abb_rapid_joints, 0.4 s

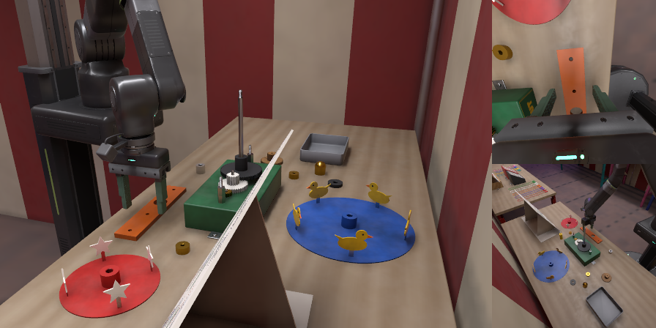R joints 33 58 87 0 34 -132, 446 -331 36, 0 0 -100, -99 -15 0, 70. Torso joints 498. Base. Camera 959 -911 426, -40 83 -38, 90 43 -1
MoveAbsJ [33.2,58.4,87.1,0.0,34.5,-131.7], vmax, fine, tool0;
g_MoveTo 69.9;
Set_torso [497.5];
Set_base [0.0,0.0,0.0];

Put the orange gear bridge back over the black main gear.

MoveAbsJ [33.0,60.0,86.9,0.0,33.0,-132.0], vmax, fine, tool0;
